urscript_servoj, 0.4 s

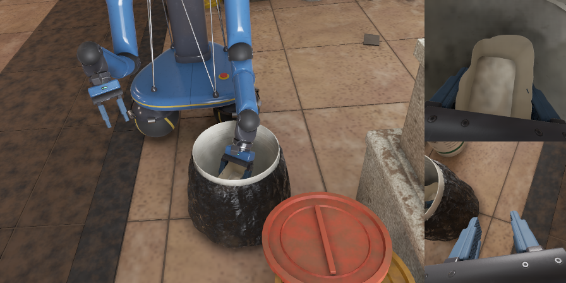R joints 6 14 119 19 -100 156, 581 -191 453, 54 28 -80, 46 -89 0, 47. L joints 1 16 67 23 -54 137, 633 157 187, 49 -31 -82, -54 -84 0, 81. Torso joints 123. Camera 1479 180 1153, -74 -7 -67, 0 100 -9
servoj([0.0980, 0.2430, 2.0707, 0.3388, -1.7371, 2.7205]) # right
rq_move(127) # right
servoj([0.0228, 0.2763, 1.1650, 0.4033, -0.9498, 2.3958]) # left
rq_move(34) # left
set_torso([0.123])

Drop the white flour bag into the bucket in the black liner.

servoj([0.0989, 0.2412, 2.0744, 0.3400, -1.7373, 2.7204]) # right
servoj([0.0238, 0.2780, 1.1643, 0.4034, -0.9525, 2.3955]) # left
rq_move(0) # left
